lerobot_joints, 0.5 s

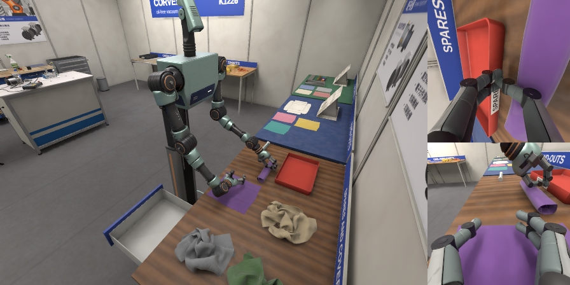R joints 10 -3 36 75 -75 -42, 363 15 850, 0 95 -31, 100 0 0, 60, tips 0 -39 146, 12 37 146, -12 37 146. L joints -3 -2 69 -5 -16 4, 541 220 843, 77 0 -64, -64 0 -77, 0, tips 0 2 143, 12 -1 147, -12 -2 146. Torso joints 923. Base. Camera 744 -845 1716, -46 70 -55, 84 54 -2
{"right_j1.pos": 10.0, "right_j2.pos": -2.9, "right_j3.pos": 36.5, "right_j4.pos": 74.8, "right_j5.pos": -75.5, "right_j6.pos": -41.6, "right_grip.pos": 47, "right_thumb_x.pos": 0.0, "right_thumb_y.pos": -39.2, "right_thumb_z.pos": 145.6, "right_index_x.pos": 11.5, "right_index_y.pos": 37.5, "right_index_z.pos": 146.4, "right_middle_x.pos": -11.5, "right_middle_y.pos": 37.5, "right_middle_z.pos": 146.4, "left_j1.pos": -2.7, "left_j2.pos": -2.2, "left_j3.pos": 68.6, "left_j4.pos": -5.4, "left_j5.pos": -16.0, "left_j6.pos": 3.6, "left_grip.pos": 0, "left_thumb_x.pos": 0.0, "left_thumb_y.pos": 1.9, "left_thumb_z.pos": 143.4, "left_index_x.pos": 11.5, "left_index_y.pos": -1.2, "left_index_z.pos": 146.8, "left_middle_x.pos": -11.5, "left_middle_y.pos": -2.4, "left_middle_z.pos": 145.8, "t1.pos": 922.6, "forward.pos": 0.0, "left.pos": 0.0, "turn_left.pos": 0.0}

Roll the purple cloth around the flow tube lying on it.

{"right_j1.pos": 10.0, "right_j2.pos": -2.9, "right_j3.pos": 36.4, "right_j4.pos": 74.8, "right_j5.pos": -75.5, "right_j6.pos": -41.6, "right_grip.pos": 48, "right_thumb_x.pos": 0.0, "right_thumb_y.pos": -39.5, "right_thumb_z.pos": 145.6, "right_index_x.pos": 11.5, "right_index_y.pos": 38.5, "right_index_z.pos": 146.3, "right_middle_x.pos": -11.5, "right_middle_y.pos": 37.2, "right_middle_z.pos": 146.3, "left_j1.pos": -2.5, "left_j2.pos": -2.2, "left_j3.pos": 68.2, "left_j4.pos": -5.5, "left_j5.pos": -15.6, "left_j6.pos": 3.6, "left_grip.pos": 0, "left_thumb_x.pos": 0.0, "left_thumb_y.pos": -6.6, "left_thumb_z.pos": 138.9, "left_index_x.pos": 11.5, "left_index_y.pos": 9.0, "left_index_z.pos": 141.6, "left_middle_x.pos": -11.5, "left_middle_y.pos": 5.4, "left_middle_z.pos": 141.7, "t1.pos": 922.5, "forward.pos": 0.2, "left.pos": 0.1, "turn_left.pos": 0.0}
